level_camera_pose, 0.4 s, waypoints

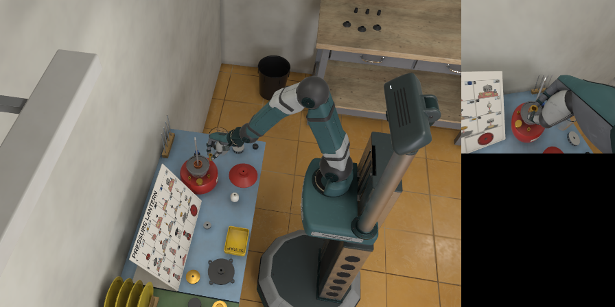R -83 1460 1036, -34 90 -25, -59 0 80, 3, tips 15 33 124, 16 58 125, 7 45 63. Base. Camera 1763, 0 81 58, 100 0 0
R479865509466590475441500580003t500500500i500500500m500500500 B500500500

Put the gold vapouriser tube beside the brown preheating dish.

R469849528464591478448500585000t501511497i502489496
